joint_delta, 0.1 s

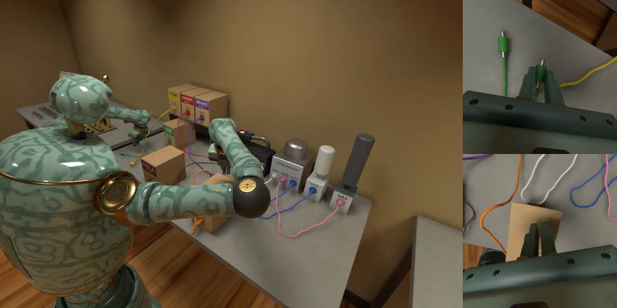R joints 129 64 -99 121 126 -99 63, 489 -263 219, 27 10 -96, 41 -91 2, 6. L joints 109 55 -112 81 112 -109 167, 545 475 53, -11 40 -91, 97 25 -1, 16. Torso joints 220. Base. Camera -97 -701 732, 70 50 -51, 60 -80 4

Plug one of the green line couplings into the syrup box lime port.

R500500500500500500500502 L543498510515559457520484 B500500500
